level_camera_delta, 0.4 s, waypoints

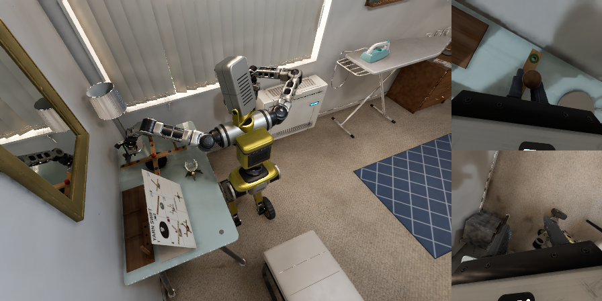R 123 996 1352, 0 100 0, 89 0 -45, 64. L -727 1089 877, -41 87 -29, -58 0 81, 15. Base. Camera 1947, -5 76 64, 100 7 0

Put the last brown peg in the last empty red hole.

R500500500 L502497501500500500525 B500500500
